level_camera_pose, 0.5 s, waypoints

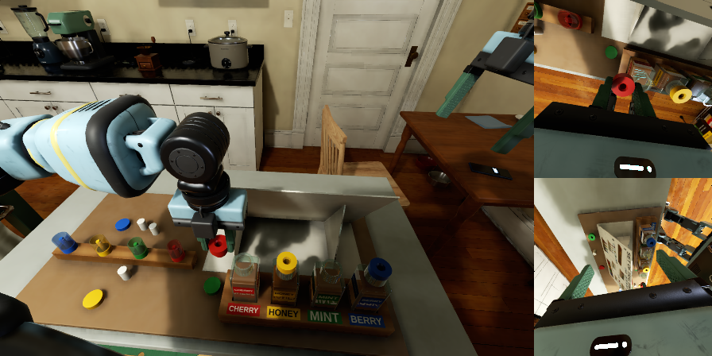R 328 167 331, -25 97 -3, 8 -1 -100, 110. L -90 362 243, -1 100 -1, 100 1 -7, 36. Base. Head 15 40. Camera 582, 0 64 77, 100 0 0
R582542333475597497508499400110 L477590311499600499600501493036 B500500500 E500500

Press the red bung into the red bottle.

L489589308499600499600500493023 E499500
